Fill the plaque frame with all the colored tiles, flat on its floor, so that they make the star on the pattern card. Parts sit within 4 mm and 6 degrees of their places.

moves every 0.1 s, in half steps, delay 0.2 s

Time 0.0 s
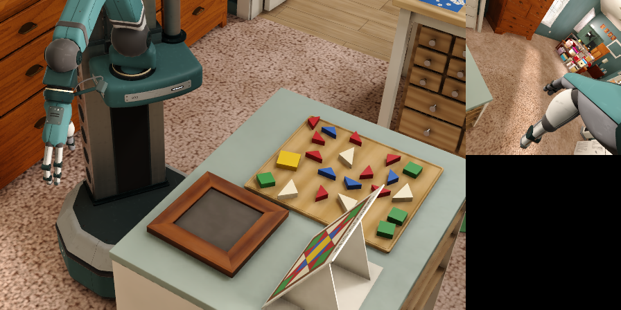C541 R416783571500600500483500401096t515488623i521606624m504606625e431721687

hold
B504500506
B513500520
B523501536
R505502496 B526501541
B520501531
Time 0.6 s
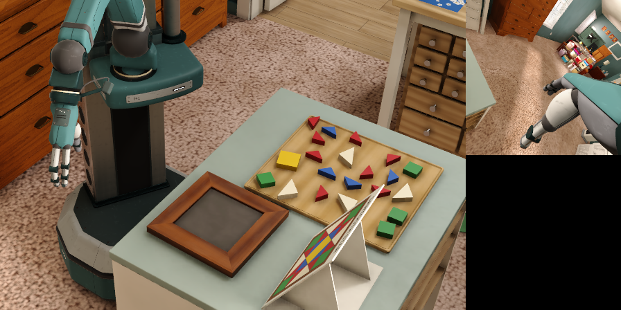C541 R431783565501600500490500400096t515488623i521606624m504606625e436721683

hold
R495498504
R497498503
hold
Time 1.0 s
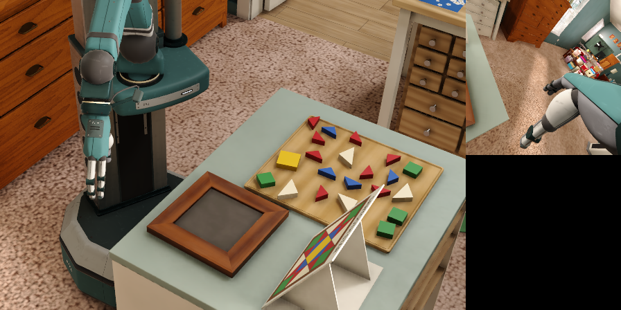C541 R438783562500600500494500400096t515488623i521606624m504606625e441721679

hold
hold
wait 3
Ri501500500
Rm501500500
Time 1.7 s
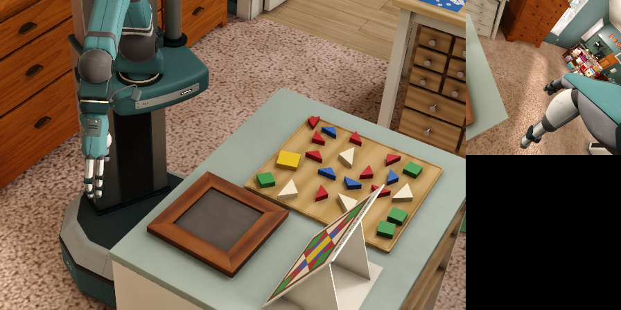C541 R438783562500600500494500400096t515488623i523605624m506606625e441721679

Ri502500500m502500500
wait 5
R500498500
R500490500e500490500
R500478500e500478500
R500464500e500464500
R500454500e500458500
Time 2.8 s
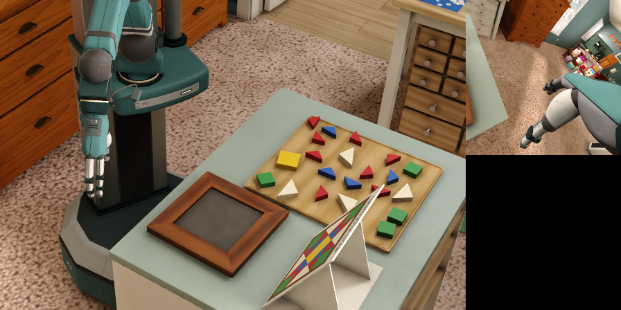C541 R438782562500600500494500400096t515488623i523606624m506606625e441719679

R500444500e500454500
R500448500e500454500
R500452500e500454500
R500456500e500456500
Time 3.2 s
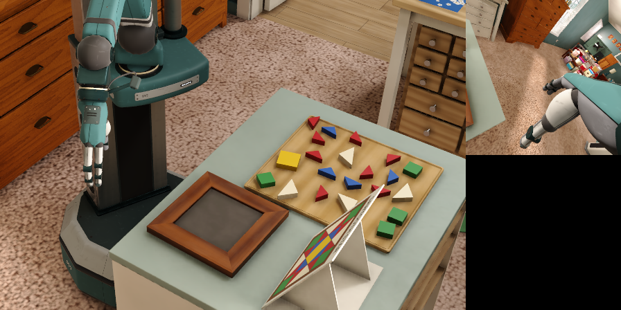C541 R438770562500600500494500400096t515488623i523606624m506606625e441710679

R500456500e500456500
R500456500e500456500
R500456500e500456500
R500458500e500456500
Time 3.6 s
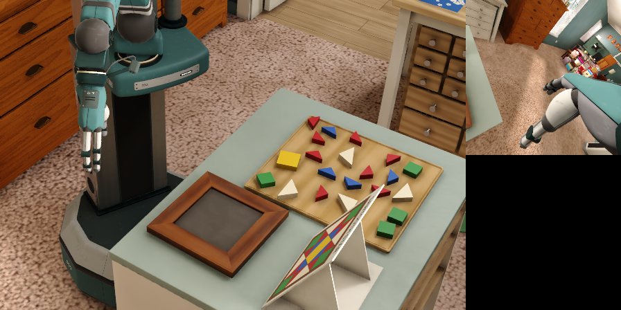C541 R438762562500600500494500400096t515488623i523606624m506606625e441701679

R500456500e500456500
R500456500e500456500
R500460500e500456500
R500458500e500456500
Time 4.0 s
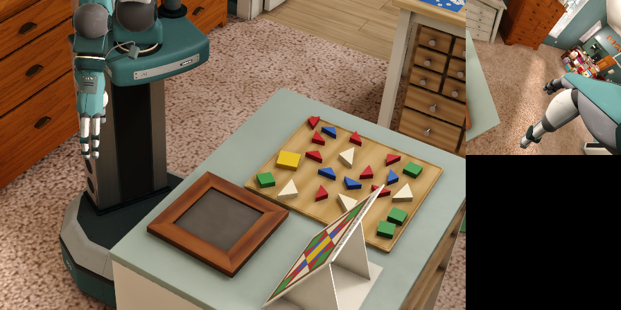C541 R438753562500600500494500400096t515488623i523606624m506606625e441691679

R500460500e500456500
R498468501e500456500
R498484501e500472500
R500494500
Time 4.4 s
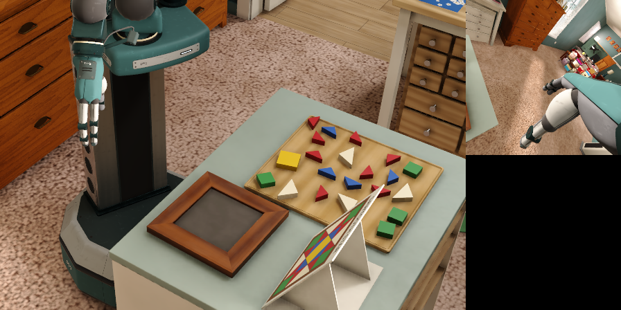C541 R438745562500600500494500400096t515488623i523606624m506606625e441682679

hold
hold
hold
hold
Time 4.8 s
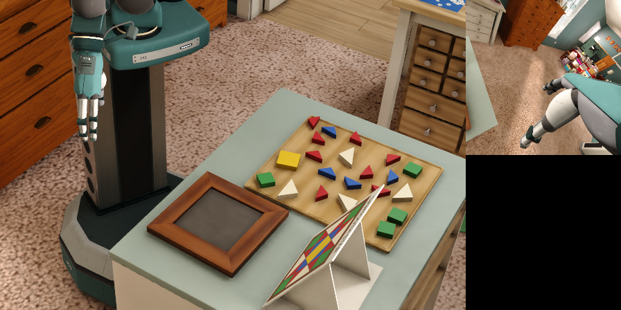C541 R438744562500600500494500400096t515488623i523606624m506606625e441681679

R521510511500496500500t500511501i501485501m500488500
R541522522500492500500
R553528530500490500500t500514501i500487500m500488500
R556526531500490500500t500512500m500488500
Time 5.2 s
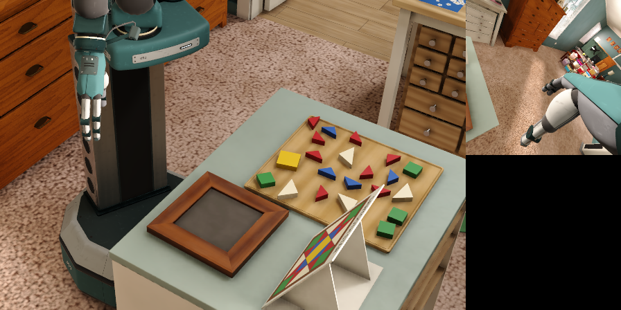C541 R443747565500600500497500400081t515498624i524592626m506596625e442680680

R566534535500488500500t500505500i500495500m500495500
R578540543500486500500t500505500m500495500
R590548554500482500500t500503500m500499500
R600550559500480500500t500511500i500495500m500495499
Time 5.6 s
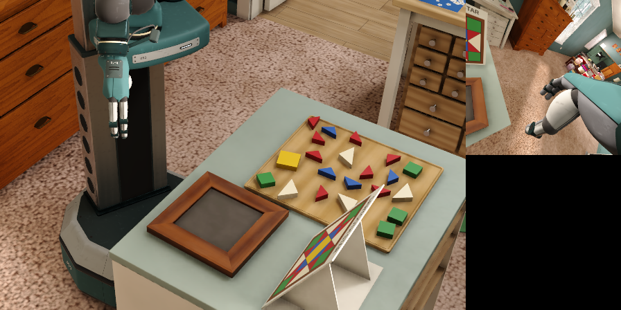C541 R457754573500600500506500400066t515506624i524586625m506588625e445678686

R602554562500478500500t500503500i500498500m500498500
R604556563500478500500t500509500i499495500m500494500
R603556566500478500500t500496500i500502500m501500500
R603556569500476500500
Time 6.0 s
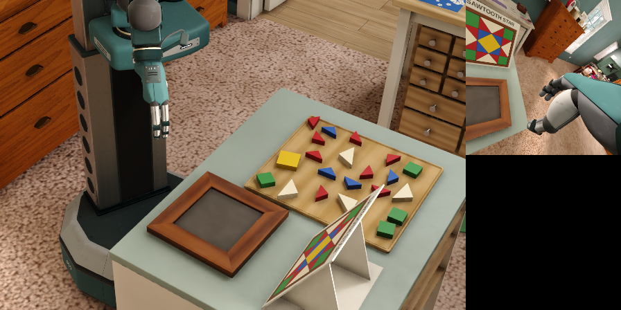C541 R474764584500600499520499402056t515512625i524583625m506585625e449676691

R602556570500476500500
R600556572502476499500m500501500
R599558573500476497500
R599558576499474498500
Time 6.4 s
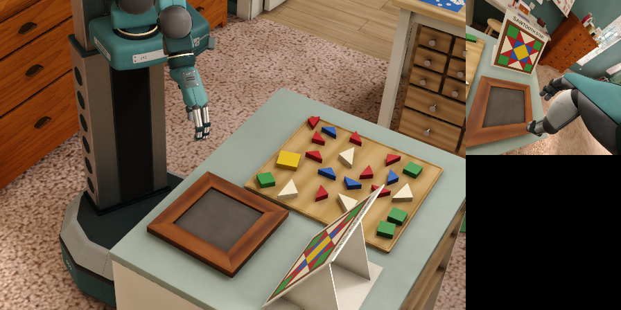C541 R496777600500600499539499408061t515509625i524585625m507585625e453676693

R597558577500474500500
R596558578502474499500
R595558581502474499500
R594558583500474497500
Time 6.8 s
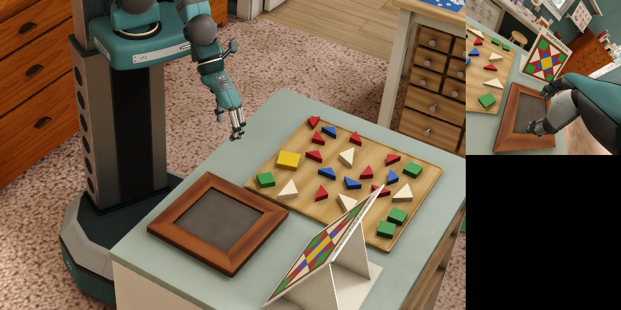C541 R514789615500600499555499416061t515509625i524585625m507585625e459677693

R591558585499472498500
R589558587499472498500
R584554583502474499500
R579550577502478499500
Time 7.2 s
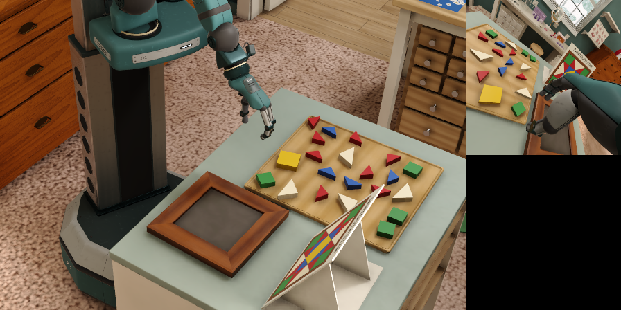C541 R529799630501600498569498427061t515509625i524585625m507585625e468680691

R565542565502480499500
R553534554500484497500
R545528548500486497500
R540528545500488500500
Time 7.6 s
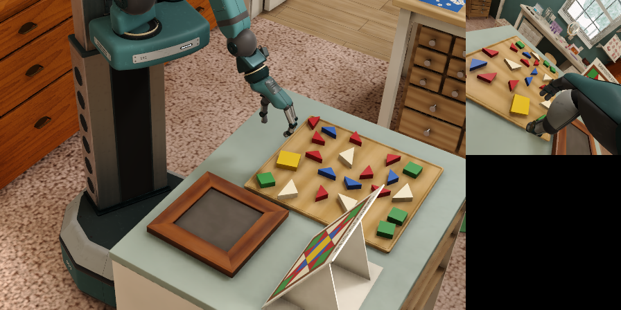C541 R542808643501600498578498438061t515509625i524585625m507585625e477684690

R526518530500492500500
hold
hold
hold
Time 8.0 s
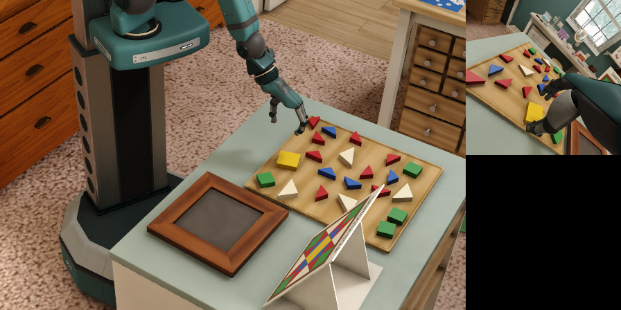C541 R547812649502600499582498443061t515509625i524585625m507585625e482686690

R492508509500500500500
R483520520501498502500
R471540534
R465554539503498503500
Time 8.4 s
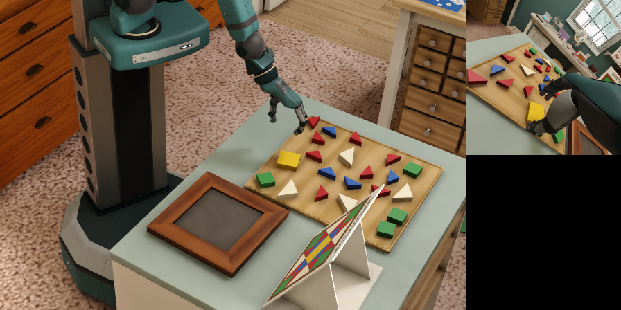C541 R545815652501600499582498443061t515509625i524585625m507585625e482686691

R471554531
R485542516
R494524508
hold
